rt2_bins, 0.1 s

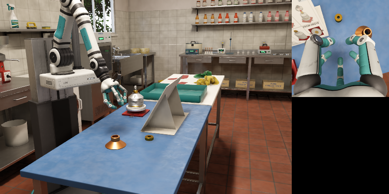R 512 56 165, 56 7 -83, -60 -66 -46, 56, tips 0 -36 147, 35 -11 146, 21 29 146, -21 29 146, -34 -11 147. Base. Camera 1572 -865 543, -66 71 -24, 73 68 -2

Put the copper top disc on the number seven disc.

0 138 111 121 128 125 119 165 128 128 128 128 128 128 128 128 128 128 128 128 128 128 128 128 128 128
